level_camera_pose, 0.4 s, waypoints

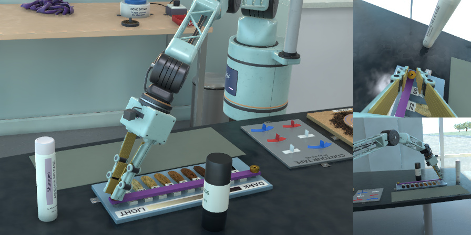R -122 773 1329, -38 88 -28, -59 0 81, 26. Camera 839, 2 39 92, 100 -5 0
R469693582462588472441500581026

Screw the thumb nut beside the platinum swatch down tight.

R469693582462588473441500581041
